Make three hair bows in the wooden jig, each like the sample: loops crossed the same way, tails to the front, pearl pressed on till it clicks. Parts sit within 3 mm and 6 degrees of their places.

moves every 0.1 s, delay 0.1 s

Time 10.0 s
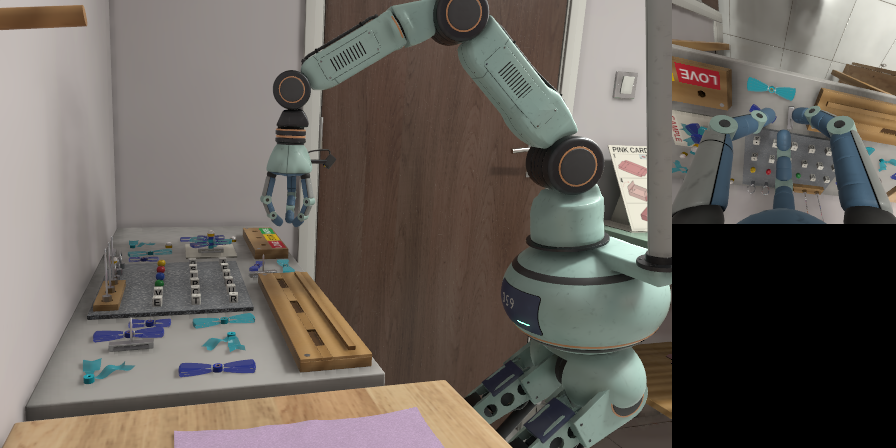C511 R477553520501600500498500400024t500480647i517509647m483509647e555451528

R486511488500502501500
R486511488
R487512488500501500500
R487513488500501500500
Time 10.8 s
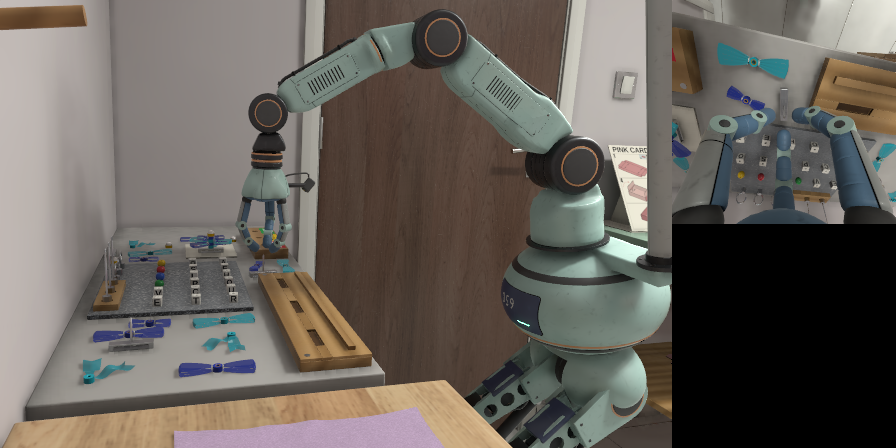C511 R468565510500600500495500400024t500480647i517509647m483509647e545463523

R500506500500501500500
hold
hold
hold
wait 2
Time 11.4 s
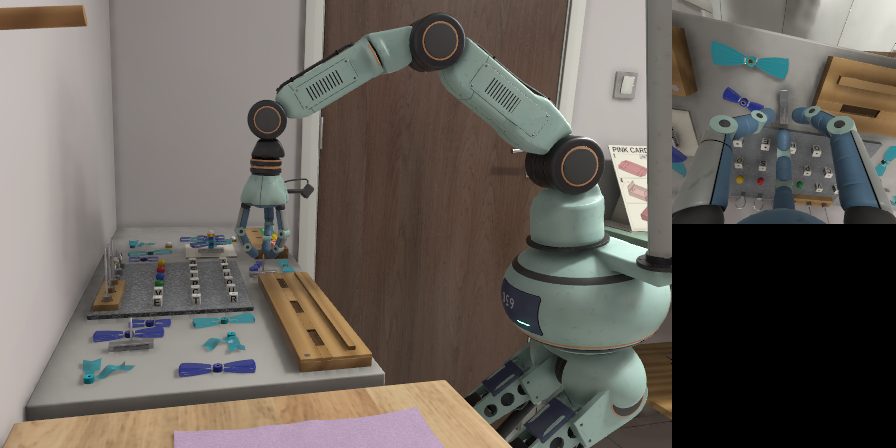C511 R468567510500600500494500400024t500480647i517509647m483509647e544465523

hold
hold
hold
R500501500
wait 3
R500502500500499500500
R500506500
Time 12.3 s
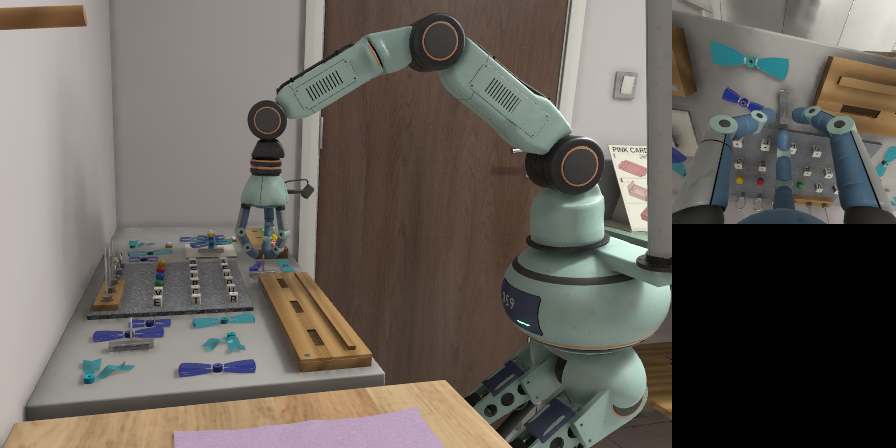C511 R468567510500600500494500400024t500480647i517509647m483509647e544465523

R499509500500499500500
R499510500
R500508500
R501505500
